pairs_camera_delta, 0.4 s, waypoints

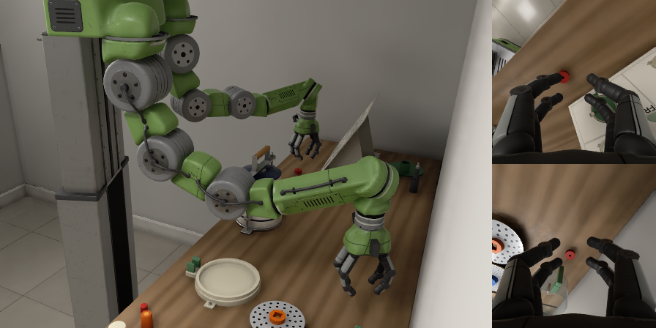R 255 263 993, 1 93 37, 100 -4 8, 40, tips 18 -28 146, 18 28 146, -18 28 146, -18 -28 147. L 226 -37 1758, -3 92 39, 90 -15 41, 37, tips 19 27 146, 18 -26 146, -18 -26 146, -18 26 147. Base. Camera 724, 3 -92 -39

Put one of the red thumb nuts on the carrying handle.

R: position x=+2 y=+16 z=-11 rotation rx=+0.3 ry=+8.6 rz=+4.4 grip=-5 thumb thumb_x=+0 thumb_y=+1 thumb_z=+0 index index_x=+0 index_y=-1 index_z=+0 middle middle_x=+0 middle_y=-1 middle_z=+0 ring ring_x=+0 ring_y=+1 ring_z=+0 | L: position x=-25 y=-4 z=+8 grip=+1 thumb thumb_x=+0 thumb_y=+0 thumb_z=+0 index index_x=+0 index_y=+0 index_z=+0 middle middle_x=+0 middle_y=+0 middle_z=+0 ring ring_x=+0 ring_y=+0 ring_z=+0 | base forward=+0 left=+0 turn_left=+0.0
